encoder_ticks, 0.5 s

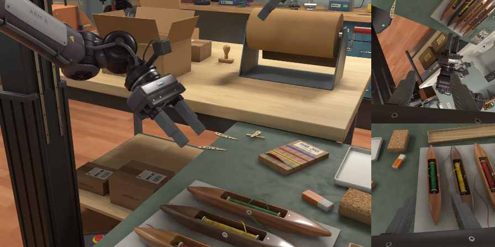R joints 31 48 -102 108 57 -58 -125, 429 -181 944, 76 -12 -64, -15 -99 0, 54. L joints 89 40 -104 71 -71 55 -35, 498 134 1140, -37 -69 -63, 47 -72 52, 50. Torso joints 926. Camera 669 -804 1245, -34 86 -39, 93 37 1
2401,2591,885,3278,2701,1386,629,54,3058,2500,867,2857,1246,2669,1652,50,926

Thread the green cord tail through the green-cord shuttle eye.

done
